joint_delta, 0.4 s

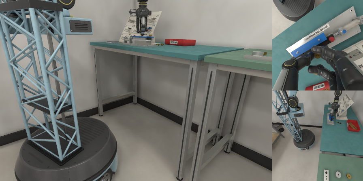R joints 2 27 -19 114 13 41 -67, 620 -182 948, 0 0 -100, 79 61 0, 18, tips 0 -22 176, 30 -9 161, 0 20 180, -30 -18 150. Torso joints 480. Base. Camera -510 -825 951, 80 49 -35, 53 -85 1

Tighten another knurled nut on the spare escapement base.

R411520387502587513881485t500515494i500500500m500480492r500500500
